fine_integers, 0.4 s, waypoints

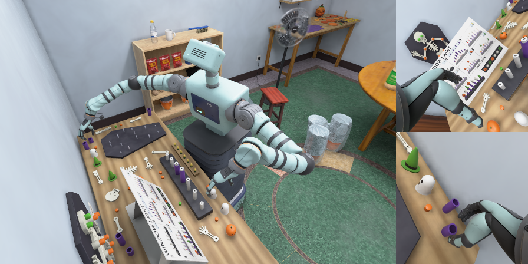R 555 -585 53, 0 0 -100, 100 1 0, 42, tips 13 12 104, 20 67 106, 6 67 105. L 420 349 251, 0 0 -100, -91 42 0, 81, tips 13 10 103, 18 -89 104, 3 -90 105. Base. Camera 833 635 957, -55 -53 -65, -68 73 -2
55484,-58503,5297,-22096,-22320,68,4206,1298,1212,10430,2018,6662,10555,589,6694,10546,41958,34902,25108,16897,-26473,-15,8060,1269,1031,10332,1783,-8903,10426,345,-8953,10525,0,0,0

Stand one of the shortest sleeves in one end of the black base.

55564,-58602,2370,-22095,-22319,68,2573,1307,1978,10434,2025,5565,10567,518,5597,10558,41958,34913,25101,16896,-26472,-14,8060,1269,1031,10332,1783,-8904,10426,345,-8953,10525,9,-16,0
